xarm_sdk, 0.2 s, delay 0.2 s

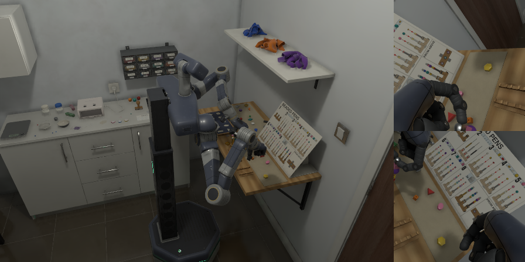R 320 -291 1066, 0 0 -100, 87 49 0, 13, tips 17 27 106, 18 66 108, 6 43 74, -10 40 66, -21 39 59. L 344 -66 1017, 0 0 -100, -76 65 0, 0, tips 11 -37 106, 26 -55 108, 7 -44 73, -10 -41 65, -22 -40 59. Base. Camera -297 -1358 2062, 23 79 -57, 96 -28 0
right.set_servo_cartesian([320.0, -291.4, 1066.4, 179.9, -0.1, 119.6])
right.set_gripper_position(115)
right.move_thumb(17.0, 26.8, 106.3)
right.move_index(17.5, 66.4, 107.6)
right.move_middle(6.2, 43.2, 73.9)
right.move_ring(-9.7, 40.3, 65.8)
right.move_little(-21.4, 39.4, 59.2)
left.set_servo_cartesian([344.3, -65.9, 1016.6, 180.0, -0.1, -130.3])
left.set_gripper_position(0)
left.move_thumb(11.0, -37.0, 106.2)
left.move_index(25.9, -54.7, 108.3)
left.move_middle(6.7, -43.8, 72.8)
left.move_ring(-9.7, -40.6, 65.3)
left.move_little(-21.6, -39.7, 58.5)
base.move(0.0, 0.0, 0.0)

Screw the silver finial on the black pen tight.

right.set_servo_cartesian([320.2, -291.7, 1066.3, 179.9, -0.1, 119.5])
right.move_index(17.5, 66.3, 107.5)
right.move_middle(6.2, 43.6, 73.4)
right.move_ring(-9.7, 40.3, 65.9)
right.move_little(-21.2, 39.5, 59.3)
left.set_servo_cartesian([344.8, -65.9, 1015.8, 179.9, -0.2, -130.3])
left.set_gripper_position(32)
left.move_thumb(12.3, -33.1, 106.3)
left.move_index(24.4, -60.9, 108.3)
left.move_middle(6.7, -43.9, 72.1)
left.move_ring(-9.7, -40.6, 64.6)
left.move_little(-21.1, -39.7, 57.7)
